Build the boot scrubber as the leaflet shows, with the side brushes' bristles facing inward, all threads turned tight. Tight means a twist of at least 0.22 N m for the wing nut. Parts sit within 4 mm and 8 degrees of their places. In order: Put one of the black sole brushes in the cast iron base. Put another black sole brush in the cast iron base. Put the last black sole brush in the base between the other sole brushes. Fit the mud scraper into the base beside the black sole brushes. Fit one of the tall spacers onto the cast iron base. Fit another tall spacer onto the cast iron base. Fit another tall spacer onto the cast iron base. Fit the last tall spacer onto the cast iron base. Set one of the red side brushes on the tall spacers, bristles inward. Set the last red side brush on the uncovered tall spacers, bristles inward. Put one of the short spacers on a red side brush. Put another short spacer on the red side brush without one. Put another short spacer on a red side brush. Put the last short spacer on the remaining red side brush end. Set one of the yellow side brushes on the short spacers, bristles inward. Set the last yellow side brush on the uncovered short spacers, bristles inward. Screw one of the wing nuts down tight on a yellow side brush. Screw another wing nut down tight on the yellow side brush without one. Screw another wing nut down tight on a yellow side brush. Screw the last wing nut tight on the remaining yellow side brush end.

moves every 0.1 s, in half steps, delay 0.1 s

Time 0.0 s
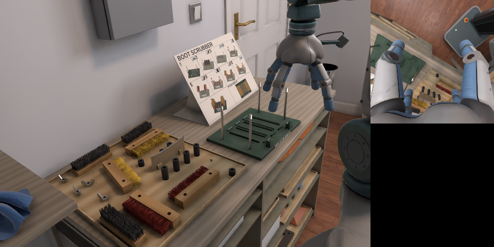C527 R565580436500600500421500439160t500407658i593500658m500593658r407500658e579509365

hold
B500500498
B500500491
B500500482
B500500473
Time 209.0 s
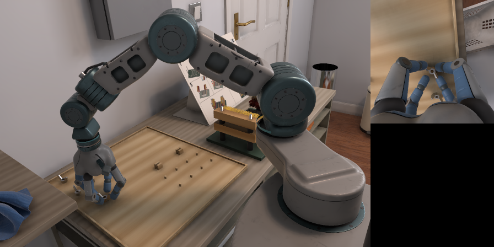C527 R430634415500600500402500519036t500471657i523500656m500527657r477500656e491530409

R522432510499498501500
R547428520499494501500
R572444530500490500500
R586462536501488499500
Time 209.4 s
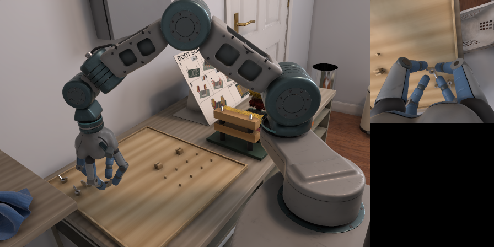C527 R434623417499600500402499518036t500472657i522500656m500527658r478500655e499523410

R594472540499488499500
R595478541499488499500
R598480541500488497500
R597478540500488497500
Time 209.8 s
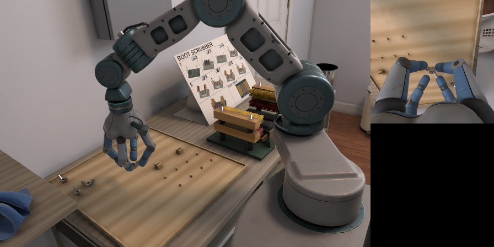C527 R454615425499600500400499508036t500472657i522500656m500527658r478500655e517514413

R595478541499488499500
R595480541499488499500
R597480540501488499500
R597478540501488499500
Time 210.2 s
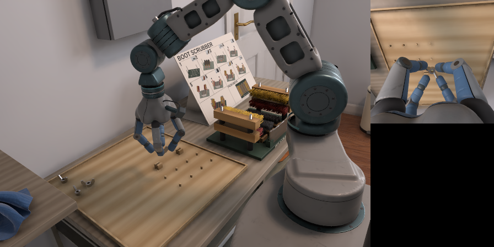C527 R475610434499600500400499499036t500472657i522500656m500527658r478500655e534508415

R595478541499488499500
R595480541499488499500
R595480541500488497500
R597478540501488499500
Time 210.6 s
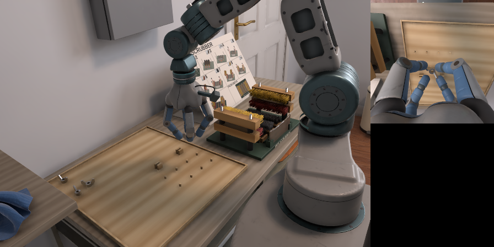C527 R495606443499600500401499490036t500472657i522500656m500527658r478500655e550503413

R595480541500488500500
R597480542499490499500
R595480541500488497500
R594480540501488499500
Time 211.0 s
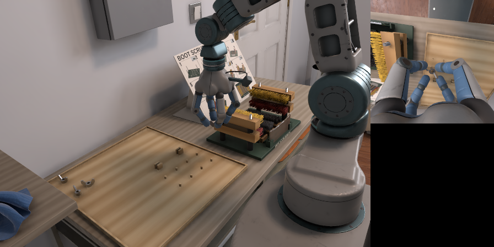C527 R516601452499600500402499481036t500472657i522500656m500527658r478500655e564501410

R594480540501488499500
R586482536499490499500
R572484530499492499500
R548496521501494499500
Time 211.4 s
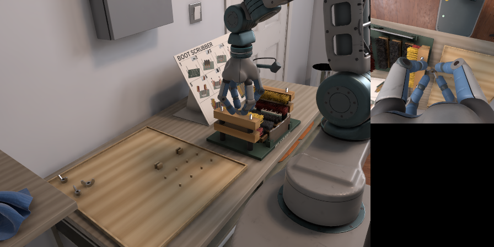C527 R535597460500600500404500472036t500472657i522500656m500527658r478500655e573500407

R522512510
R505518503
hold
hold
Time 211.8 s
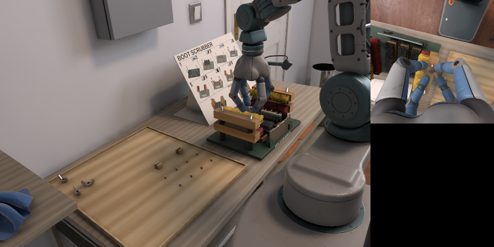C527 R542599463500600500405500470036t500472657i522500656m500527658r478500655e575500407

hold
R499500499
R499502499
R499506499e505506503
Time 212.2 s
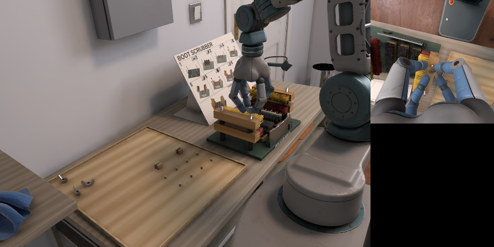C527 R542599463500600501405500470036t500472657i522500656m500527658r478500655e575500407

R500512500501500501500
R501514499
R499514501
hold
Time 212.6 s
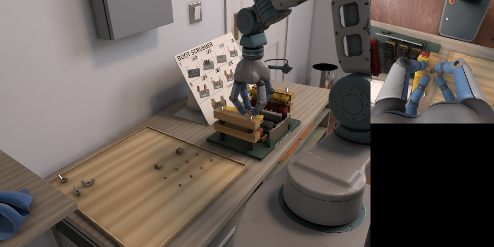C527 R542601462500600501405500470036t500472657i522500656m500527657r478500655e575501408

hold
hold
hold
R500506500504500499500
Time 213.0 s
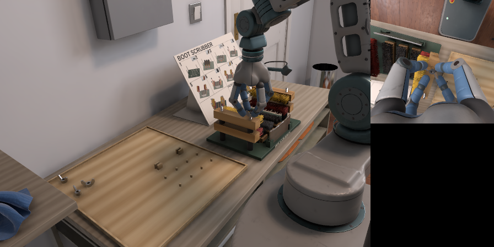C527 R542602463499600501405500470036t500472657i522500656m500527657r478500655e575501409

R501510499506500498500
R500508497504500499500
hold
R503500500
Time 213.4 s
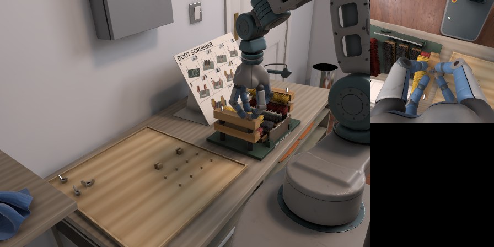C527 R541603462500600504405502470036t500473657i522500656m500527658r478500655e575501408

hold
hold
R501500499500506500500t500501500m500496499
R501500499500510500500t500499500m500499500
R503502489497508500500t500498500i502500500m500502500r498500500
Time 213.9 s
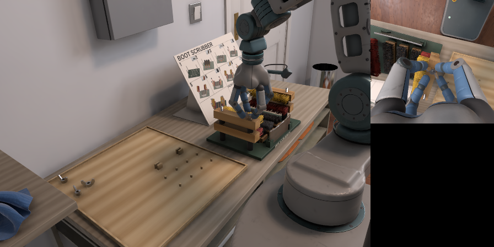C527 R542603462500600504404501471037t500473657i522500656m500528658r478500655e575501408

R505502479496504501500t500496500i505500500m500504500r495500500
R507500472496500501500t500490500i513500501m500511499r487500501
R509500471494500500500t500486500i518500501m500515499r481500501
R526502469i516500501m500511499r481500501
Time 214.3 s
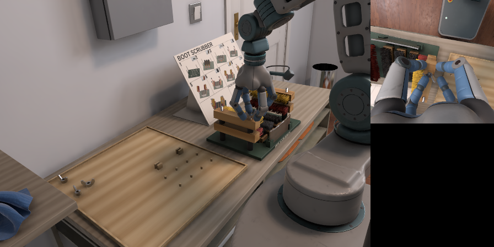C527 R542604460500600503403500475042t500470657i525500656m500531658r475500655e577501406

R542502468i510500501r485500501
R539502463i505500501r490500501
R519500459
R491500468r502500500
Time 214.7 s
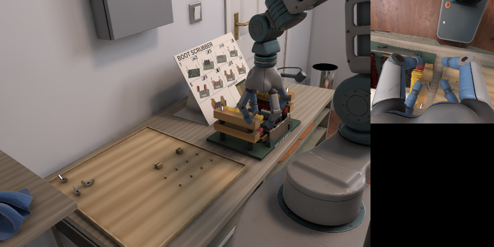C527 R549604452500600501403500475067t500457657i542500657m500543657r449500658e581500400

R467500481r506500500
R449500503r508500500
R438500520r508500500
R450502537r502500500
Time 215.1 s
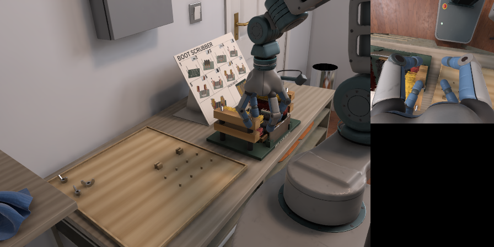C527 R546604448501600500403501477068t500457657i543500658m500543657r455500657e581499399

R472504544r497500501
R506502537r494500501
R531500523
R528500510r494500501
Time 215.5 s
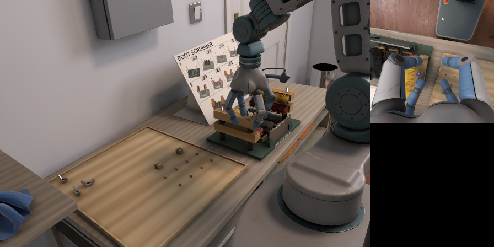C527 R539604455500600500403500475068t500457657i543500658m500543657r460500657e575500406

R514500504r495500501
hold
hold
R500500500
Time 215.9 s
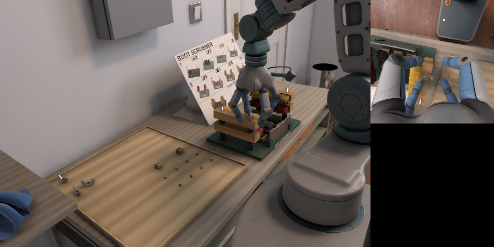C527 R543604456500600500403500475068t500457657i543500658m500543657r455500658e577500405

Rr500500501
R509500495r501500500
R529500485
R541500471r503500500
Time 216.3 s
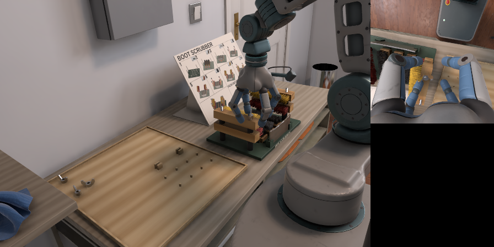C527 R544604456500600500403500475068t500457657i543500658m500543657r453500658e577500405

R535500461
R514500461r506500499
R486500469r508500498
R464500484r508500498
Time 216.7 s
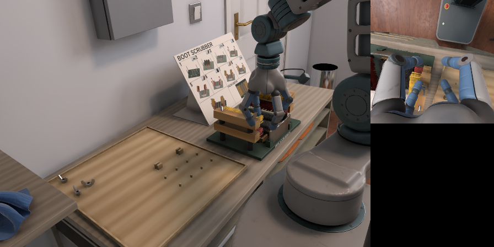C527 R550604450500600501403500475068t500457657i543500658m500543657r452500659e582499398

R449500503r508500498
R448500522r506500499
R455500534
R474500540r498500501
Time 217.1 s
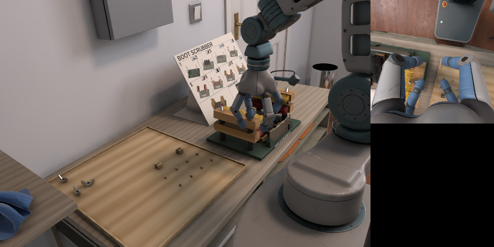C527 R543604449501600500403501476068t500457657i543500658m500543657r460500657e578499401

R503502537r494500502
R531502523r493500502
R548500503r492500502
R550500485r492500501
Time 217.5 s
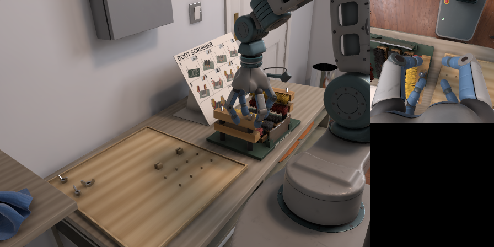C527 R540604456500600500403500475068t500457657i543500658m500543657r463500656e575500406

R547502469
R531502459
R505500461
R479500473r506500499
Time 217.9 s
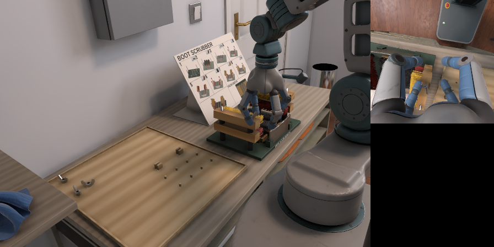C527 R550604451500600501403500475068t500457657i543500658m500543657r450500658e581499399

R457500490r507500499
R449500508r507500499
R446500527r505500499
R461500537r501500500
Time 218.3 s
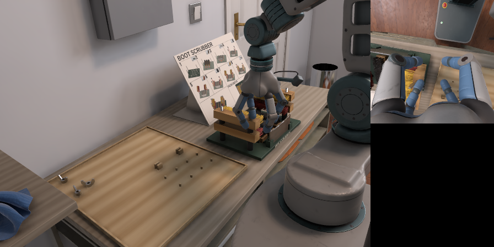C527 R544604448501600500403501476068t500457657i543500658m500543657r458500657e579499400

R482502540
R512502532r494500502
R537500518r493500502
R550500499r493500502
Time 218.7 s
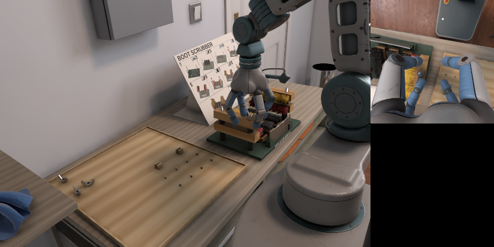C527 R539604455500600500403500475068t500457657i543500658m500543657r462500656e575500406

R551500479r494500501
R543502464
R522500459
R495500464r505500499
